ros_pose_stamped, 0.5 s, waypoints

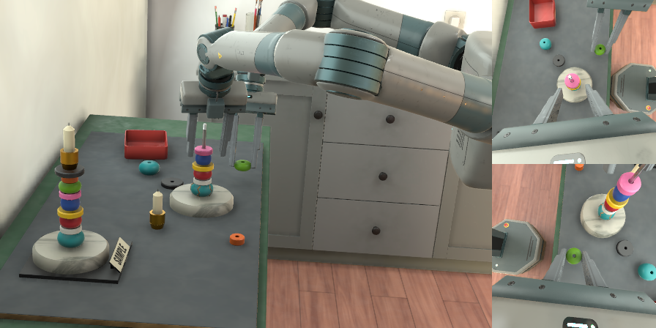R 605 -29 67, 0 39 -92, 100 -1 0, 39. L 673 137 153, 11 -37 -92, -96 -27 0, 57. Camera 488 1752 743, 6 -93 -36, -99 -8 6
right_pose: {position: {x: 0.6051, y: -0.0290, z: 0.0667}, orientation: {x: -0.696, y: -0.689, z: -0.142, w: 0.141}}
right_gripper: {position: 0.0391}
left_pose: {position: {x: 0.6727, y: 0.1369, z: 0.1525}, orientation: {x: 0.782, y: -0.592, z: 0.157, w: 0.118}}
left_gripper: {position: 0.0574}

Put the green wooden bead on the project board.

right_pose: {position: {x: 0.6029, y: -0.0325, z: 0.0293}, orientation: {x: -0.696, y: -0.689, z: -0.141, w: 0.140}}
right_gripper: {position: 0.0333}
left_pose: {position: {x: 0.6823, y: 0.1071, z: 0.1528}, orientation: {x: 0.782, y: -0.591, z: 0.160, w: 0.118}}
